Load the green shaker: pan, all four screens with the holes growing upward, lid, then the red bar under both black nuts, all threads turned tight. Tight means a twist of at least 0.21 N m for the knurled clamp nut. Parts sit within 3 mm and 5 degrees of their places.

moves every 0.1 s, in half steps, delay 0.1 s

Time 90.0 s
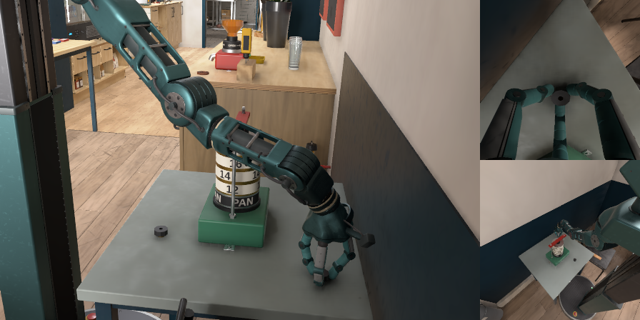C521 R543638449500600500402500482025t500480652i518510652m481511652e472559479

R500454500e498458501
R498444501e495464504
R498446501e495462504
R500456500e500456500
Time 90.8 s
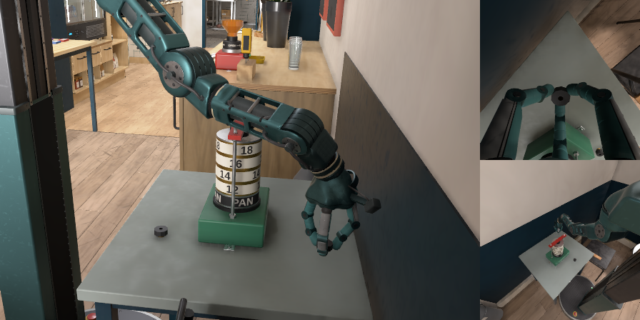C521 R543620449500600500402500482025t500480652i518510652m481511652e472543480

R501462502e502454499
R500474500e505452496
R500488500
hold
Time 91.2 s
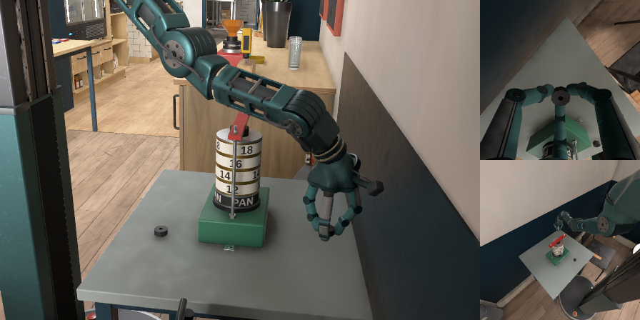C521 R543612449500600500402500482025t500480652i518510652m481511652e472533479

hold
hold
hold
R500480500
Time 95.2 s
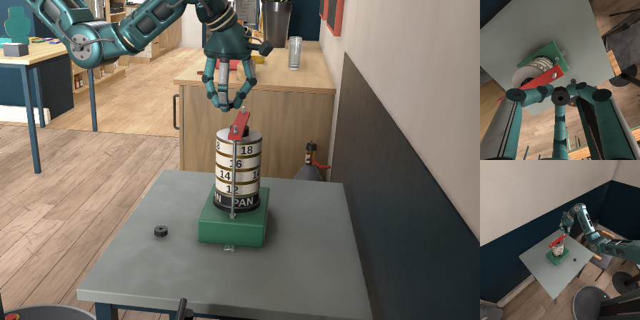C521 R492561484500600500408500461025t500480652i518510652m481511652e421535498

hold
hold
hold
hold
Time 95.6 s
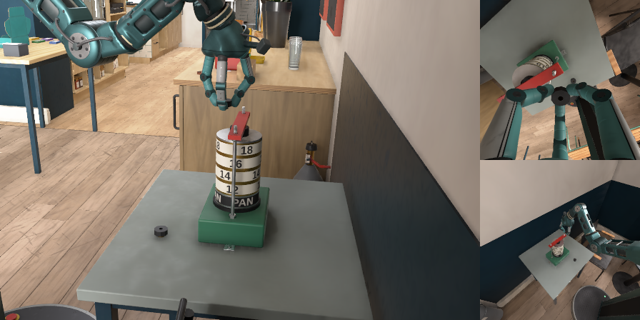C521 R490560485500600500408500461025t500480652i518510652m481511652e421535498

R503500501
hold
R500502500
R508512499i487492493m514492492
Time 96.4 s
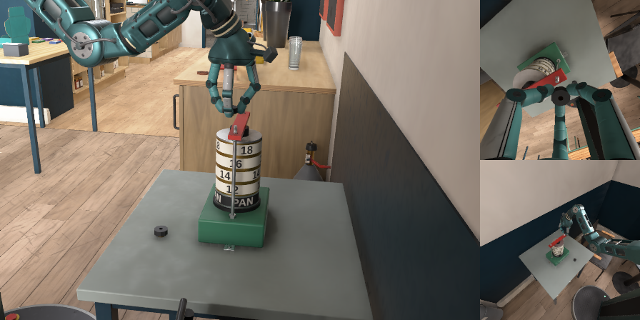C521 R493563485500600500408500460025t500480652i518510652m481511651e422534498

R508512499t500507497
hold
hold
hold
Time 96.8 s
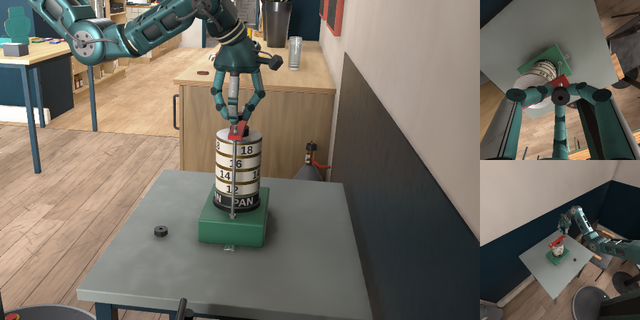C521 R496567485500600500408500460026t500479652i518511652m481511651e422534498

hold
R501502502
R503504501
R502508499
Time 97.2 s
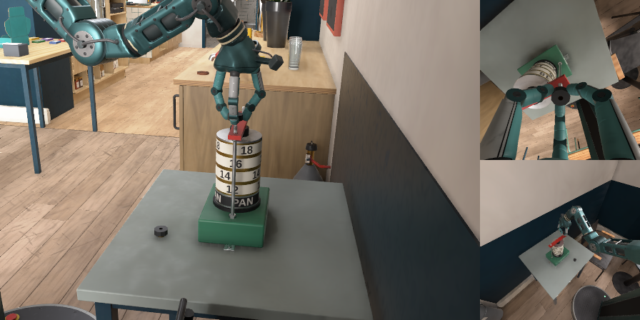C521 R496567485500600500408500460026t500479652i518511652m481511651e422534498

R502510499
R500510500
R500510500
R500510500
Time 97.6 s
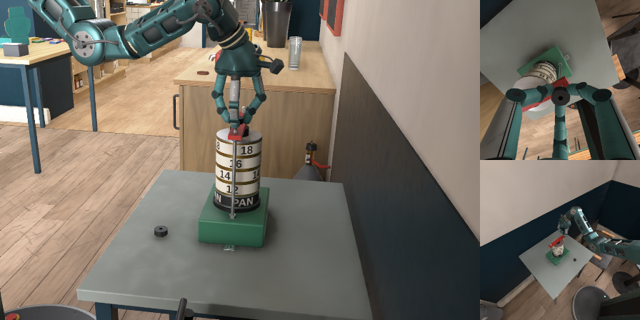C521 R497569485500600500408500460026t500479652i518511652m481511651e422534498

R500510500
R500510500
R500510500
R500508500
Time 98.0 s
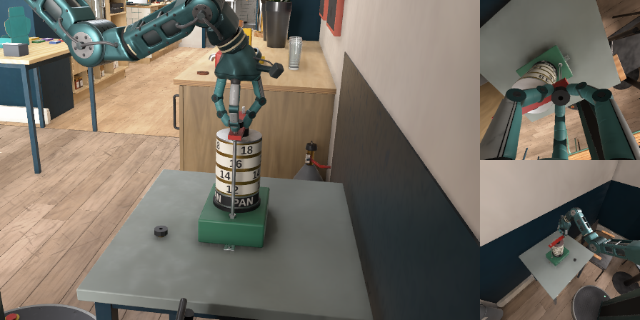C521 R497571485500600500408500460026t500479652i518511652m481511651e422535498

Rt500507497i490493495m510494495
Rt500508496i488492494m512494494
Rt500510496i487491493m513493494
Ri486491493m514492493
Rt500506498i492495497m508496497
R501500502t500501500i499500500m501500500
R503500501t500499500i501500500m499500500
R504500499t500498500i501501500m499501500
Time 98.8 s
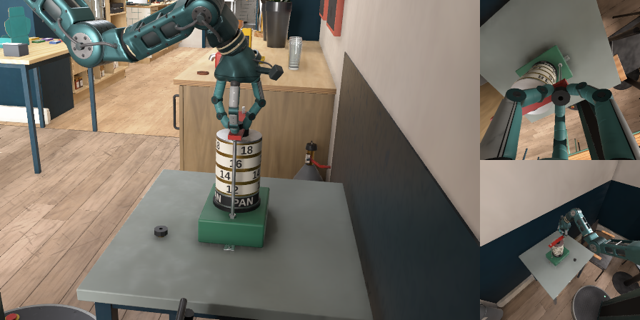C521 R496571485500600500408500460026t500479652i519511652m481511652e421535498

R505500496t500498500i501501500m498501500
R507498495t500497500i502501500
R515498501499494498500t500492500i507504500m493504500
R532498511499480498500t500492500i507504500m493504500
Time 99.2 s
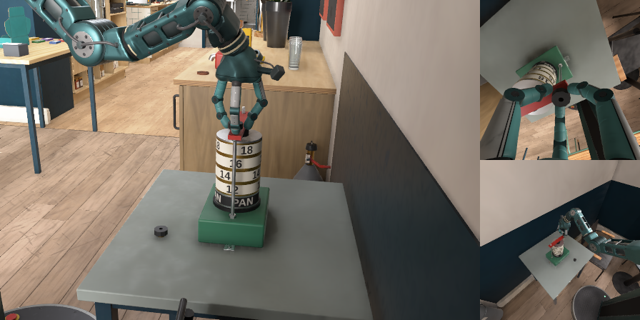C521 R497571484500600500408500460031t500477652i520512653m478513652e422534498

R548500514500472500500m493504499
R555500503500472500500
R545500483502478499500
R527498460t500499500m501499500
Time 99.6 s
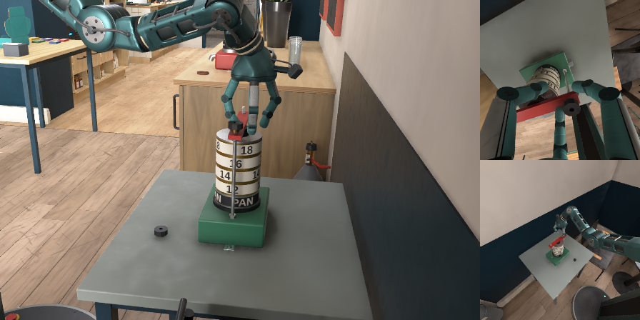C521 R504571486500600500415500447048t500469652i527515653m469518652e429525497

R501498446499498498500m503498500
R470500445m504498500
R446506461
R439508491m495503503
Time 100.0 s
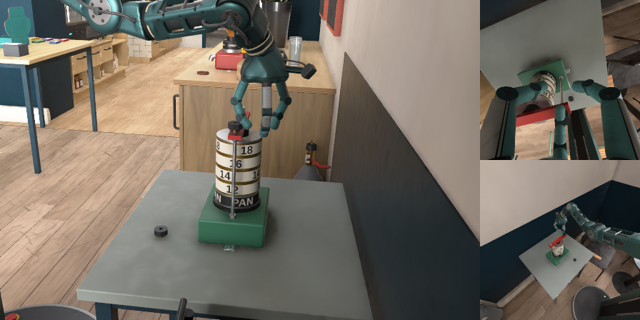C521 R510570480501600500419501442046t500468652i527516653m474515651e432518492

R450508526m493504504
R470506550m493504503
R496502557m494504502
R522504552
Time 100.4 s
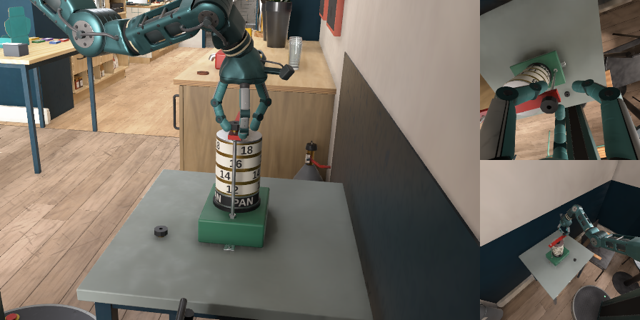C521 R499571479501600500419501442048t500468652i527516653m471516653e425529494

R541502529
R548502503m503498499
R542500475m504498499
R526498456
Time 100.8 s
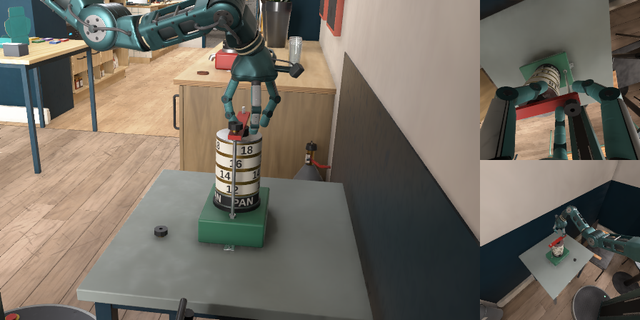C521 R506571486500600500419500441050t500468652i527516653m468518654e430524497

R502498448m504497499
R472502449m503498499
R450506465
R442506494m497502501
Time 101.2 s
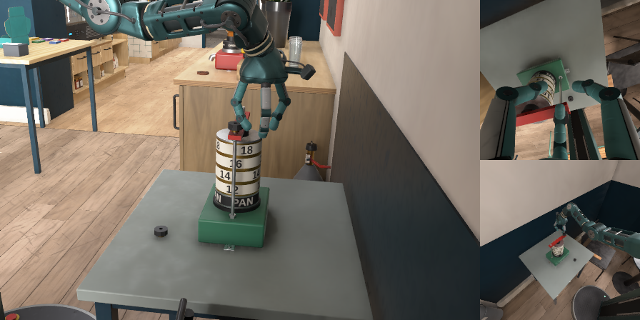C521 R508571478501600500419501442044t500468652i527516653m477513651e432518492

R451506527m494503502
R469506548m492504502
R494506556m491505502
R523504560m491505502
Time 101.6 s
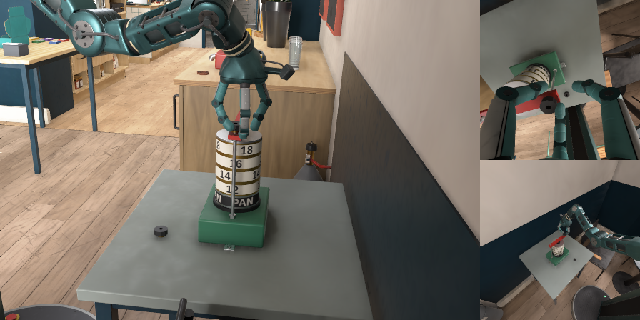C521 R499571478501600499419500442043t500468652i527516653m477513651e425529493

R544502541
R554502512m501499500
R543502477m503498500
R525500452m504498500
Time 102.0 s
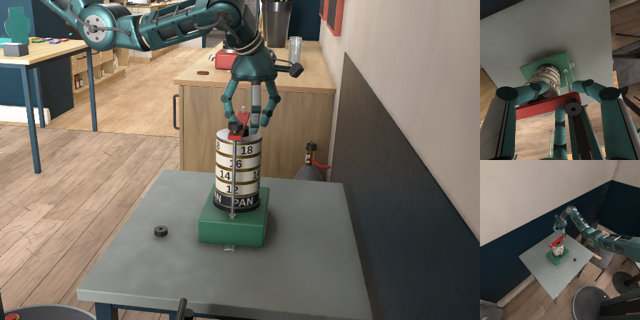C521 R506572487500600500419500441050t500468652i527516653m468518653e430525497

R498500445
R469500448m503498499
R449504468
R443508496m496503501
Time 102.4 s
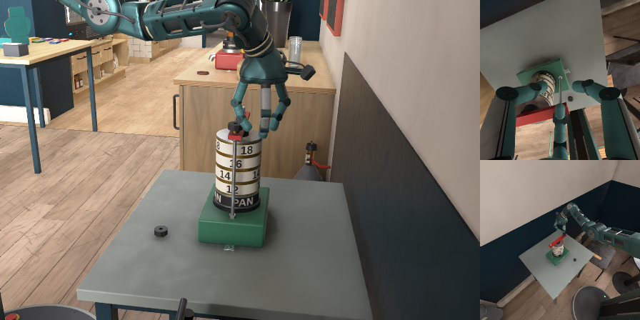C521 R508571478501600500419501442044t500468652i527516653m477513651e432518492

R452508527m493504502
R469506548m492505503
R494506558m492505503
R521504561m492505502
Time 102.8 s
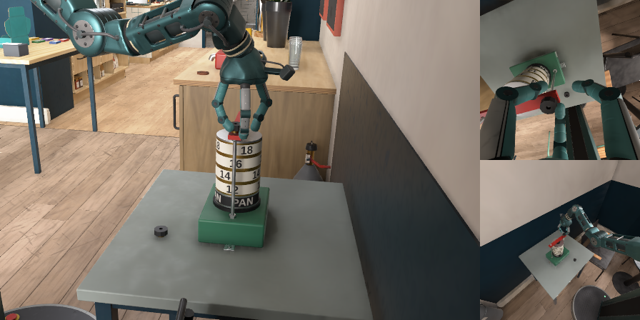C521 R499571478501600499419500442044t500468652i527516653m476514651e425529493

R543504539
R553502510m501499500
R543502477m503498499
R525498452m504498499
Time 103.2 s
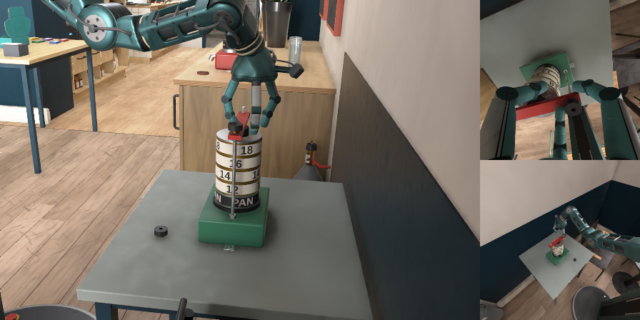C521 R505572487500600500419500441050t500468652i527516653m468518653e430524497

R499498447
R469500448m503498499
R449506468
R441508497m496502502
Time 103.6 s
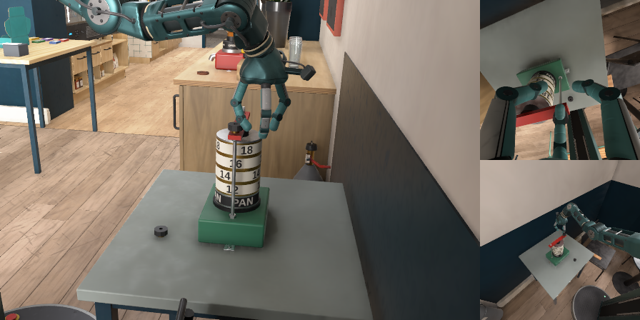C521 R508571478501600500419501442044t500468652i527516653m476514651e432518492

R451506527m494503502
R469506548m493504503
R494506558m492505503
R523504560m493504502
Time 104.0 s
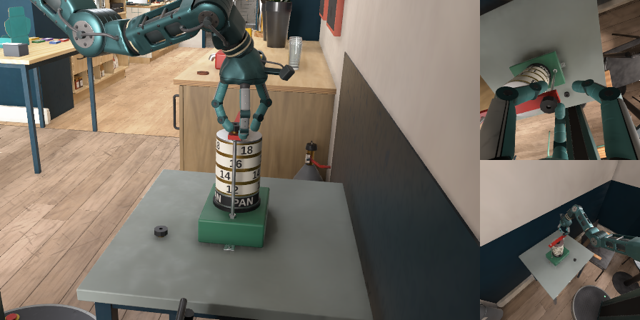C521 R499571478501600499419500442044t500468652i527516653m476514651e425529494

R545504539
R552502508m501499499
R542502475m503498499
R525500452m503498499
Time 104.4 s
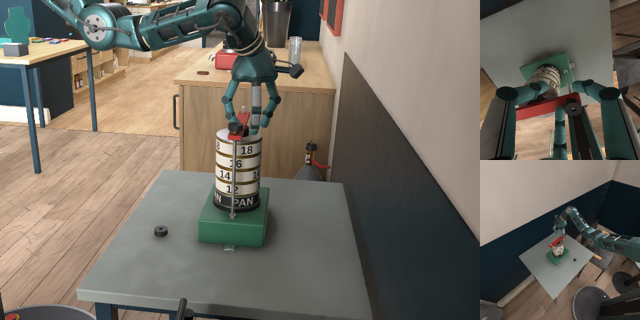C521 R505572487500600500419500441050t500468652i527516653m469518653e430524497

R499500447
R467502448m502499500
R450506470
R444508498m496502502
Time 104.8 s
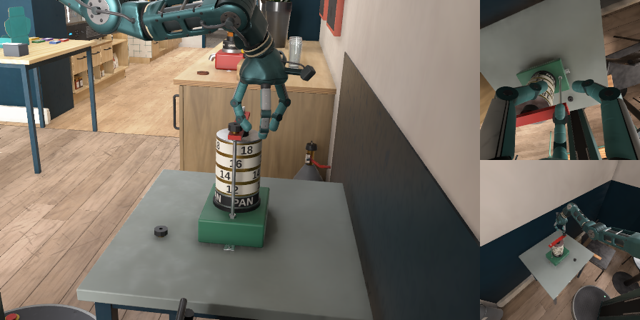C521 R508571478501600500419501442044t500468652i527516653m476514651e432518492

R452508527m494504502
R469506548m492505502
R486506553m491505503
R496504546m490506503
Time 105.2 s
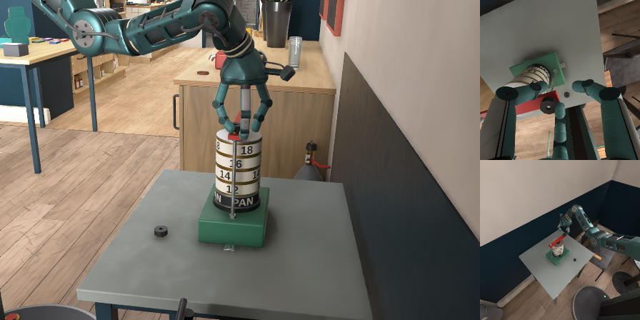C521 R499571478501600499419500442043t500468652i527516653m477513651e425529493

R503504525
Rm500500499
R499502496m503498499
R504500499m504498499
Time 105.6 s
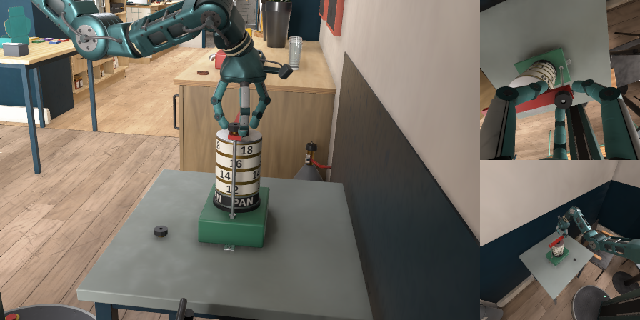C521 R499572485501600500419500441050t500468652i527516653m468518654e424531496

R520500514
R539500519
R552500508m504498499
R547500482
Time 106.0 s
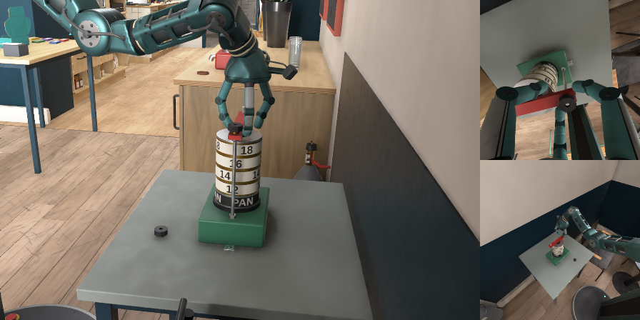C521 R503572486500600500419500441050t500468652i527516653m469518653e427528497

R530500456m505497499
R503500445m501499500
R469500448
R448504471
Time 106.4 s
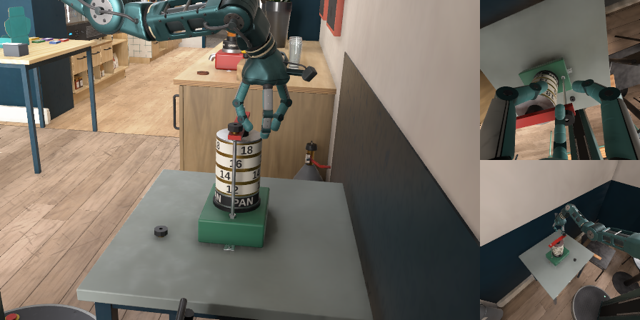C521 R510572480500600500419500442045t500468652i527516653m475514652e433517493

R442506501m495503501
R453506529m493504502
R471506547m491505502
R494504558m490506503
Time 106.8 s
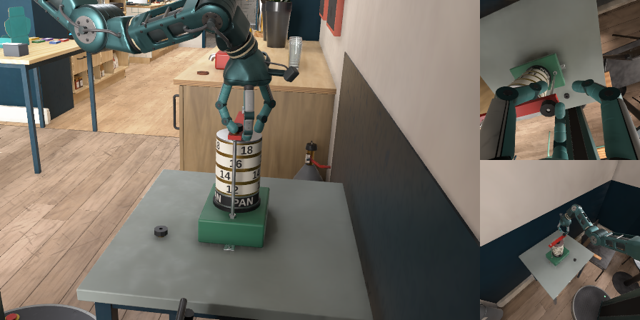C521 R500572477501600500419501442042t500468652i527516653m479512651e426527493

R522504564m489506503
R546502553m493504502
R557502521
R547502482m502499500
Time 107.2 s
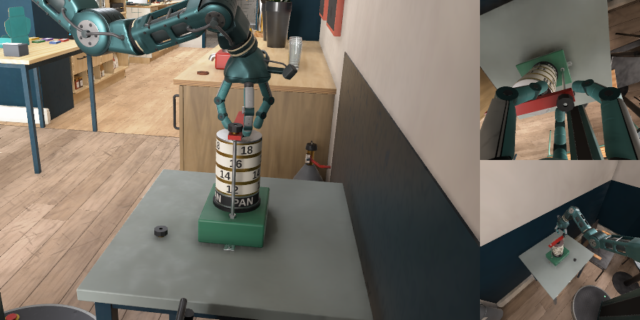C521 R503572486501600500419501441051t500468652i527516653m467519654e427527497

R526500450m505497499
R498498439m505497499
R468500444m505497499
R443506457m502499500
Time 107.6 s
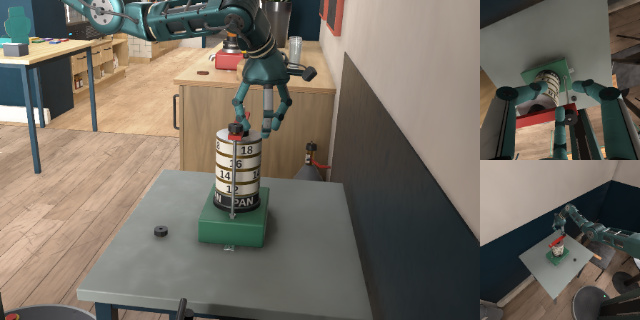C521 R511571482501600501419501442048t500468652i527516653m471517653e433517494

R440510493
R450508526m494503502
R470504550m495503501
R495502560m494503501
